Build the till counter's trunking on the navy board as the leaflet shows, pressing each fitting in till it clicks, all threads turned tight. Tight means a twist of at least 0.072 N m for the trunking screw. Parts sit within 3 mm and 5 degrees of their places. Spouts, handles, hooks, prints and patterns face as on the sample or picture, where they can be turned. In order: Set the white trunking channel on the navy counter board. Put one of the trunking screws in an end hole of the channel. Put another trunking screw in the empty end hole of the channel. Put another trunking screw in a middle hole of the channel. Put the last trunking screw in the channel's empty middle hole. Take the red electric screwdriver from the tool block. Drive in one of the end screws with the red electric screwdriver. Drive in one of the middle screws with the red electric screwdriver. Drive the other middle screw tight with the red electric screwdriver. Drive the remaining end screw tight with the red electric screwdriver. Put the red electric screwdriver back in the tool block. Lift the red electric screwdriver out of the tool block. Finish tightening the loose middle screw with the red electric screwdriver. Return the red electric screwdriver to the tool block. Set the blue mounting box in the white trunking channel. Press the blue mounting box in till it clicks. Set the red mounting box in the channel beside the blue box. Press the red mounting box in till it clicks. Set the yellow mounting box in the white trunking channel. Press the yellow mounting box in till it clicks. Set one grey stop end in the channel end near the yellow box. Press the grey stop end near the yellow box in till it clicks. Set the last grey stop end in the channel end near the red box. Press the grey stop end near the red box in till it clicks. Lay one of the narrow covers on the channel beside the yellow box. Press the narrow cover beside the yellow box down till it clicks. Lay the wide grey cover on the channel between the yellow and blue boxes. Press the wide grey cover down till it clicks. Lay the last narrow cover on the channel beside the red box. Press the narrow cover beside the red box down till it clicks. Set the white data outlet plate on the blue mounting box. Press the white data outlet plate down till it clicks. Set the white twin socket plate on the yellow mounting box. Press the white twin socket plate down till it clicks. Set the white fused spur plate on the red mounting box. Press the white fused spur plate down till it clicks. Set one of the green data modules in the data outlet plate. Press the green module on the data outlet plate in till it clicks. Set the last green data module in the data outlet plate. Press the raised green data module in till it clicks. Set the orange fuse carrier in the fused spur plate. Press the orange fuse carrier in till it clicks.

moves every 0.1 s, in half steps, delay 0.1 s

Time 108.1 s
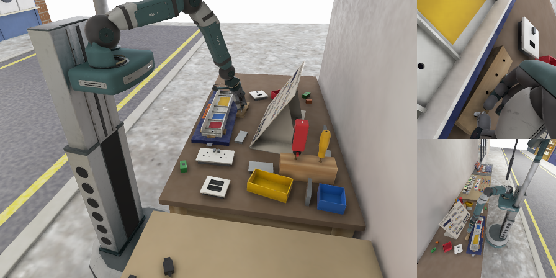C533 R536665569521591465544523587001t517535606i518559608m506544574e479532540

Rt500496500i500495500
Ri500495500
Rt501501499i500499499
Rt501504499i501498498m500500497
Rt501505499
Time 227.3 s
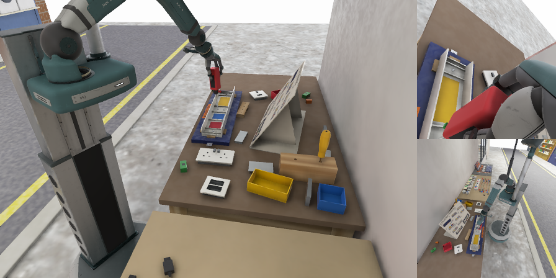C533 R502622582508599493562501579036t516519624i523569626m506571625e438506517

R502488494
R502482492
R504480492
hold
Rt502541484i498479493m500480492
hold
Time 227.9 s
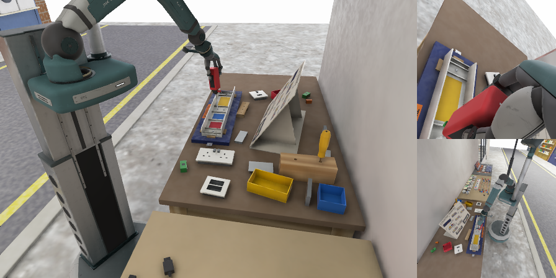C533 R501622582508599491560502580036t518520624i523570626m506571625e437506517

R504478492
R507480488504508502500
R515476489506516506500
R519462483510522508500
R519450471510526508500
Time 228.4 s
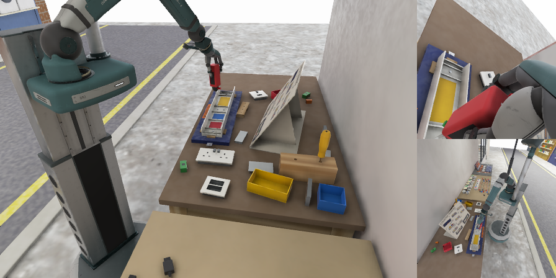C533 R503617580506600494565501576036t516520624i524570626m507571625e437503515

R522454447510528508500
R529466423508528506500
R530480407504524504500
R526492399500520502500
R525498397500518500500
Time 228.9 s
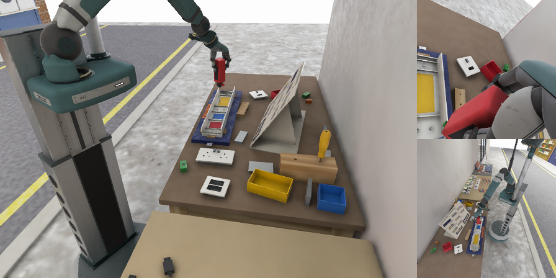C533 R509607565499600501581500558036t516520624i524570626m507571625e437494505

R525498397498518500500
R527498397498518500500t505541484
R527500397498518500500
R527498397500520500500
R523498395500520500500
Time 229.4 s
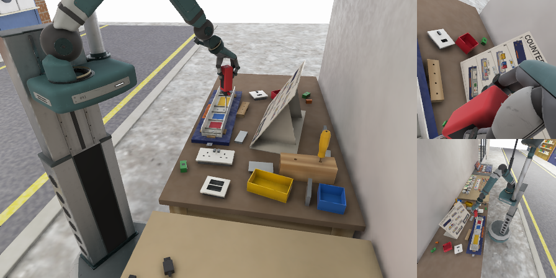C533 R515607538499600501590500544036t516520624i524570626m507571625e438490494

R515498395498520500500
R507498392498520500500
R499498392498520500500
R491498393498520500500
R485498395498520500500
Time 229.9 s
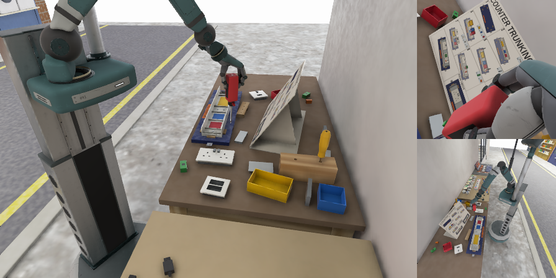C533 R518607511499600502597500526036t516520624i524570626m507571625e439486483

R485498395498520500500t506541484
R483498393498520500500
R483498395500522500500
R484500401500522500500
R486498409498518500500
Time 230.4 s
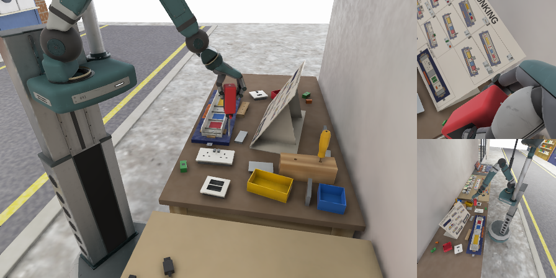C533 R514607484500600502600500507036t518520624i524570626m507571625e435482472

R487498425498516500500
R489500441500512502500
R495498466
R499498486498502500500
hold
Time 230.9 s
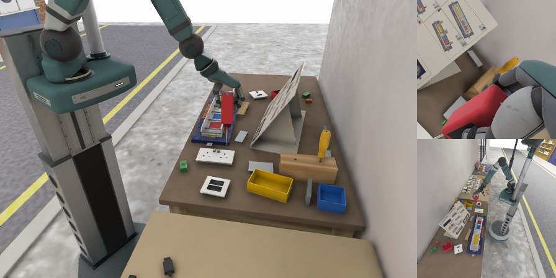C533 R511607467499600502600501495036t518520624i524570626m507571625e434480465

hold
B500500501
B500500507
B500500518
B499500532
